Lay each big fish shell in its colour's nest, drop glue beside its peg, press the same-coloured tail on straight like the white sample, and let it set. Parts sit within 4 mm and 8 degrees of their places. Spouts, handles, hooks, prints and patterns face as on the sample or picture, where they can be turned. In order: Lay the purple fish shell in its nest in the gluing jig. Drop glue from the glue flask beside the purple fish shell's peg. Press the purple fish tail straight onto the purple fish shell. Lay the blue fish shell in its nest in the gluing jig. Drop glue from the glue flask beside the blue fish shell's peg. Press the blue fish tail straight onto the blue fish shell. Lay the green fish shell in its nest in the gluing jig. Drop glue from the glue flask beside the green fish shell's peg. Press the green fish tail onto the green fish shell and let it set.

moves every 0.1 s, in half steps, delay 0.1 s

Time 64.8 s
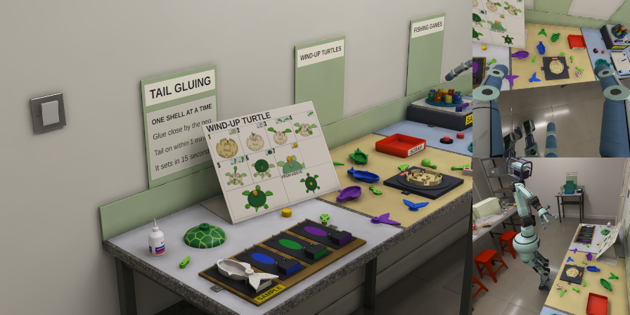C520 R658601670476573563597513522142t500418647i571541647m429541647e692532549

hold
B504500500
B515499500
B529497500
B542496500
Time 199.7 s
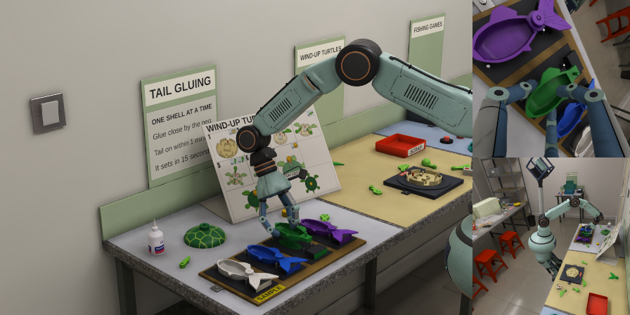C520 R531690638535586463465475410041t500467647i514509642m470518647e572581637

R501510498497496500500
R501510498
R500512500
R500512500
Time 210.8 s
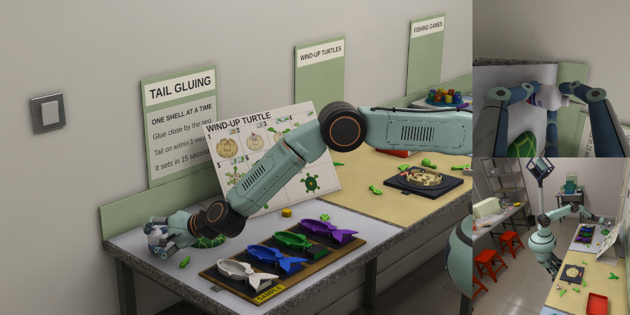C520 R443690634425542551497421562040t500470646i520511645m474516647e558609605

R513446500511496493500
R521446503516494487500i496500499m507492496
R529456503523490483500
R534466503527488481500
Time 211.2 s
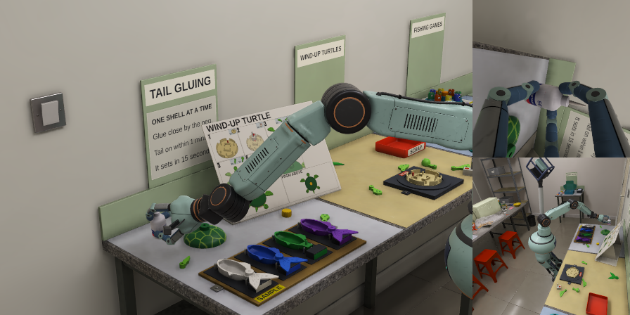C520 R447679634426542552487415551040t500470646i520511645m474516647e560597606

R537472503528488479500
R540476502528490479500
R541482501530490481500
R541486501528488479500
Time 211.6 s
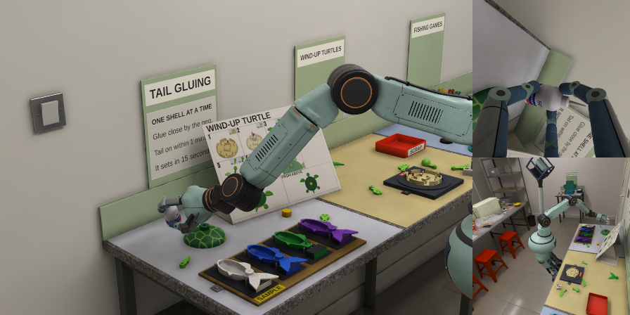C520 R456674635427542555470409530040t500470646i520511645m474516646e564587605

R541488501529488478500
R544490501529490478500
R544492501528490479500
R544494501528490479500
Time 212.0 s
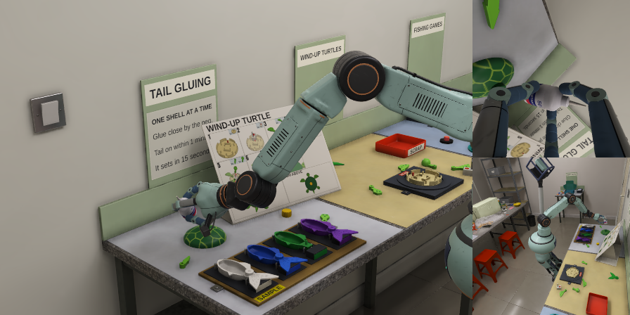C520 R466672635429541557454412507040t500470646i520511645m474516646e567580605

R544496501529490478500
R547498501529490478500i497499499m507491497
R547500501528490479500
R547500501528490476500
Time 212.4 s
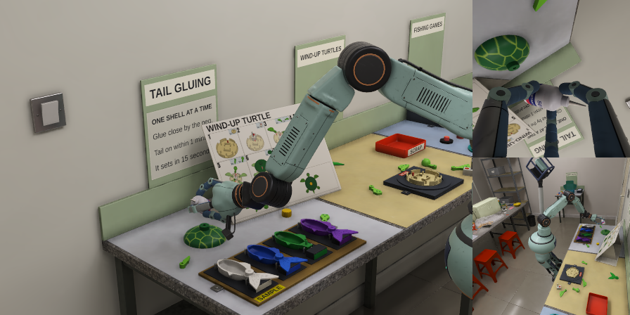C520 R476671635431540560440421484040t500470646i520511645m474515646e570575604

R547502501528490476500
R547504501529490478500
R545504499528492479500
R545504499528492479500
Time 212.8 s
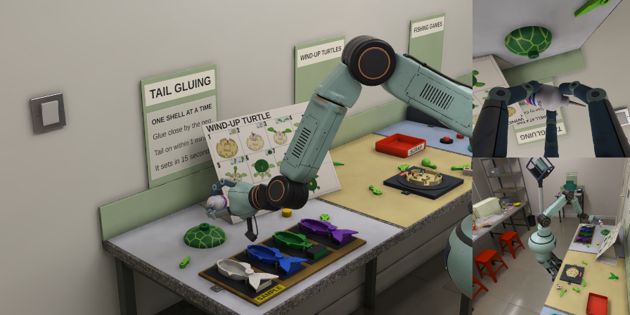C520 R486671635433538563430438463040t500470646i520511645m474515646e571572603

R547504501529492478500
R547504501528492476500
R547504501528490476500i498500500
R544504501529490478500
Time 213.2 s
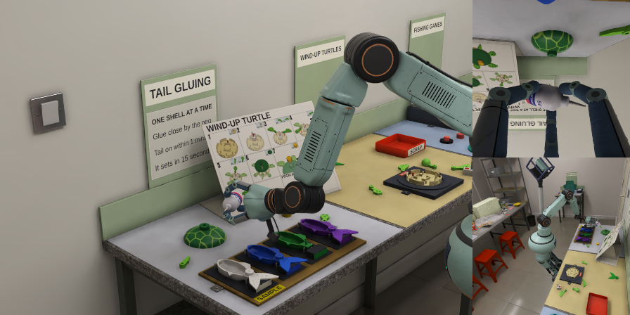C520 R497672635434536566425461447040t500470646i520511645m474515646e573570602

R544504501529490478500
R545504499527492478500
R547502501527492478500
R544502501529490478500
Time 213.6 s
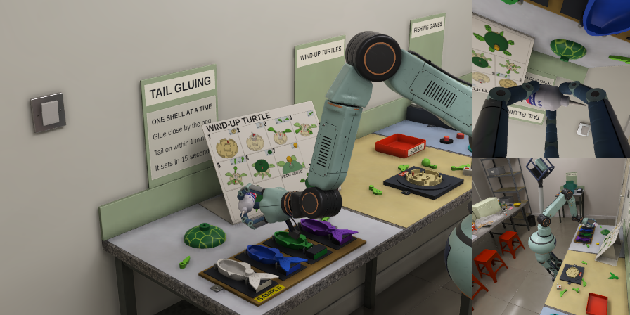C520 R507673635435533569425486435040t500470646i520512646m474515646e573569601

R544504501529490478500
R544504501528492476500
R544502501528492476500
R544502501529490478500
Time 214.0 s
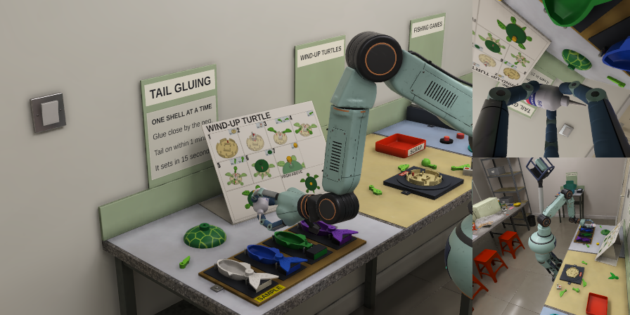C520 R517673635435529570430514430040t500470646i520512646m474515646e573570599

R544502501528490479500
R541502501527490478500
R541502501528490476500
R541502501528490476500
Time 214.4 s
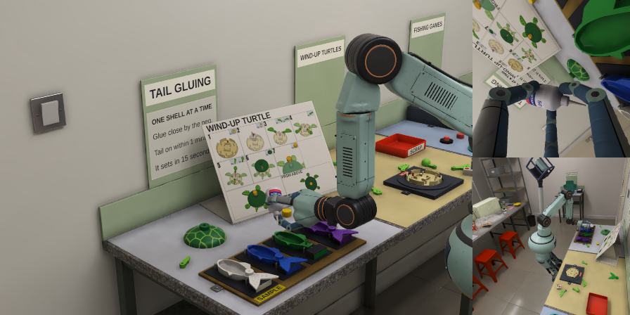C520 R526673636434525570441540430040t500470646i520512646m474515646e572571598

R541502501527492478500
R541502501525492480500
R537502500524492481500
R528500501521494484500
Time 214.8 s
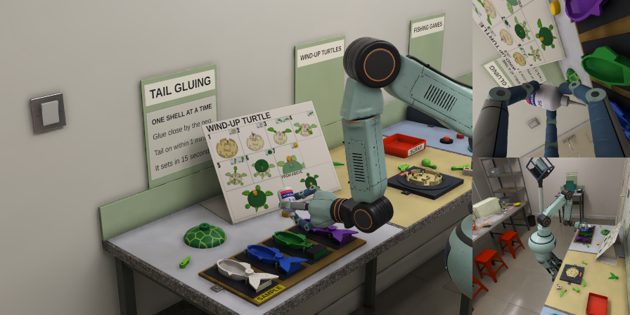C520 R535674636433523570454562436040t500470646i520512646m474516646e571573597

R523500501516494487500
R516500500509496492500
R508500499505498497500
hold
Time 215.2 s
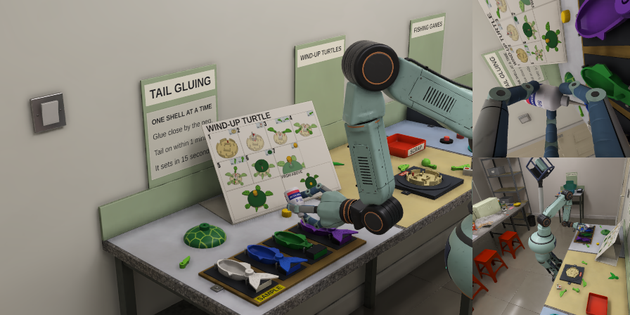C520 R538674636432521570460570440040t500470646i520512646m474516646e571574597

R502500501501500498500
hold
hold
hold
hold
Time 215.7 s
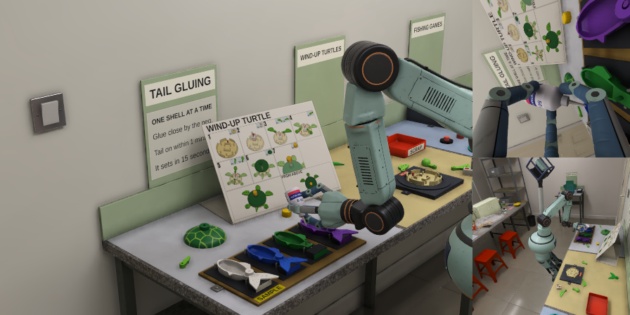C520 R538674636432521570461571441040t500470646i520512646m474516646e571574597

hold
R498502499503500497500
R497504497507498495500
R495504493513496490500
R492506491520496483500
R489508491522494480500
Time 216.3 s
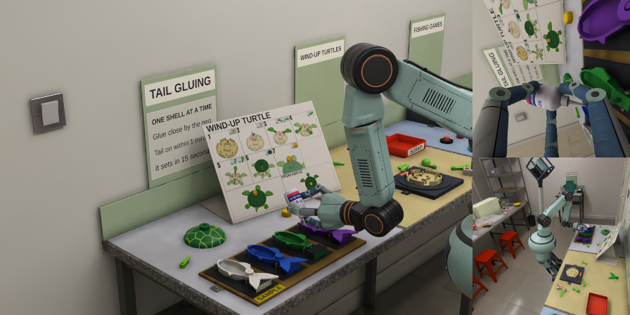C520 R538674635432520570466577446040t500470646i520512646m474516646e570576595

R489510491522494480500
R491510492522494480500
R492510494521494481500
R494512492517494483500
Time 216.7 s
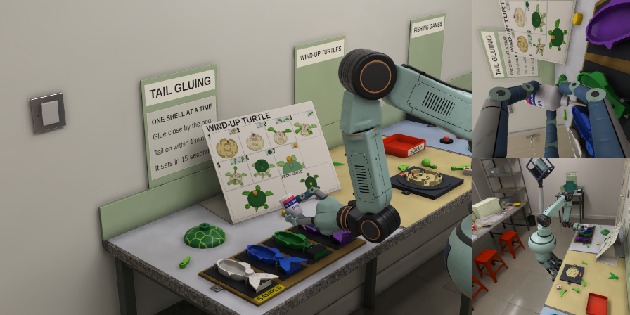C520 R535676633432518571482589459040t500470646i520512646m474516646e568579594

R495512493516496485500
R494512495514496486500
R494514495512496489500
R495520496509496492500
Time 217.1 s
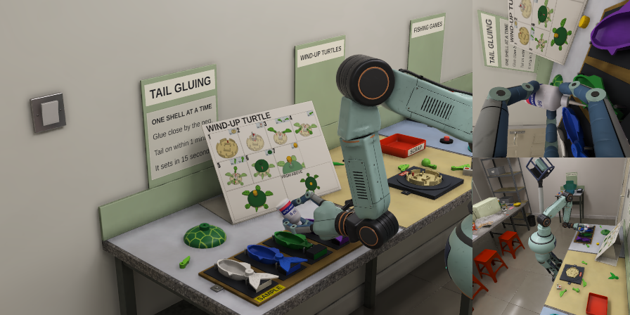C520 R534679632431518571493595469040t500470646i520512646m474516646e567582592

R497526497507498495500
R498526499
R500522497
R498516499
